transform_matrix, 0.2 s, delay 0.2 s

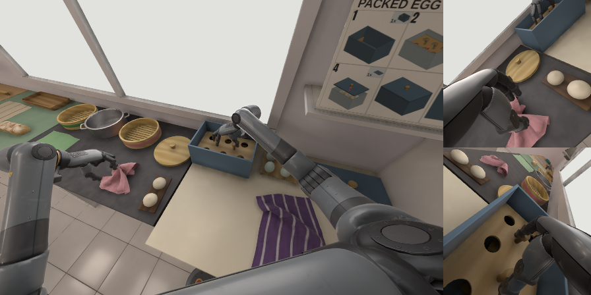R 650 -150 895, 3 -6 -100, 48 88 -4, 96, tips 16 -12 121, 28 95 127, 6 116 122, -17 100 121. L 538 368 956, -1 0 -100, -76 64 0, 44, tips 16 -16 124, 26 -77 125, 6 -77 124, -13 -40 67. Base. Camera 128 -16 1456, 66 -14 -74, -20 -98 0
right matrix: -0.877 0.479 0.025 0.650 0.477 0.877 -0.057 -0.150 -0.050 -0.038 -0.998 0.895; gripper: 0.096; thumb: 0.016 -0.012 0.121; index: 0.028 0.095 0.127; middle: 0.006 0.116 0.122; ring: -0.017 0.100 0.121
left matrix: -0.644 -0.765 -0.006 0.538 -0.765 0.644 -0.005 0.368 0.007 0.002 -1.000 0.956; gripper: 0.044; thumb: 0.016 -0.016 0.124; index: 0.026 -0.077 0.125; middle: 0.006 -0.077 0.124; ring: -0.013 -0.040 0.067
base: 0.000 0.000 0.000

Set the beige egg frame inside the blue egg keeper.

right matrix: -0.878 0.479 0.028 0.651 0.477 0.877 -0.057 -0.150 -0.052 -0.037 -0.998 0.873; gripper: 0.088; thumb: 0.016 -0.006 0.123; index: 0.030 0.099 0.125; middle: 0.005 0.098 0.126; ring: -0.018 0.100 0.121
left matrix: -0.644 -0.765 -0.006 0.538 -0.765 0.644 -0.005 0.368 0.007 0.001 -1.000 0.956; middle: 0.006 -0.077 0.125
